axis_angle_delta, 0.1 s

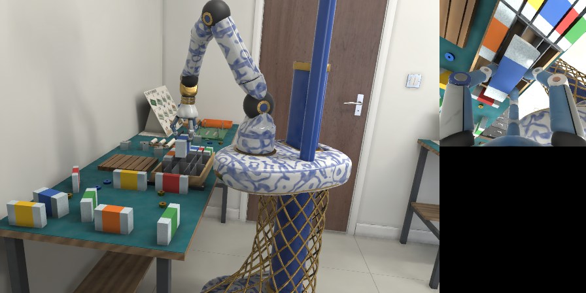R 219 -299 962, 3 -1 -100, -85 52 -3, 47, tips 0 -39 147, 22 16 145, -23 16 145. Base. Camera 732 1012 1342, -44 -85 -28, -89 45 5

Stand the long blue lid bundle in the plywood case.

position: -2.2 -0.9 -0.7; rotation: -0.04 0.22 -0.98 2.9; gripper: 3.2; thumb: 0.0 1.1 -0.3; index: -0.5 -0.7 -0.2; middle: 0.4 -0.6 -0.1
base: 0.0 0.0 0.0
